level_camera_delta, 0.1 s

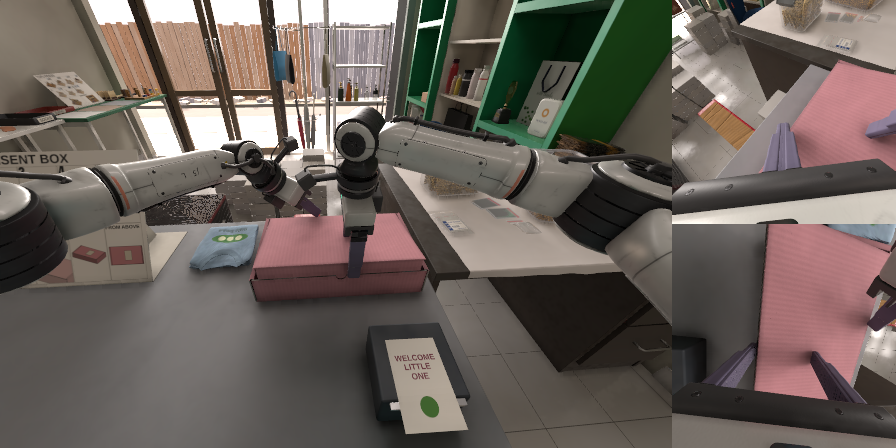R 33 354 388, -1 99 15, -6 -15 99, 101. L -57 359 554, 45 76 47, 73 0 -69, 0. Base. Head -6 36. Camera 1245, 0 59 81, 100 0 0

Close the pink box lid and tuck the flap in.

R500503495497500500499 L500509498498500501504 B500500500
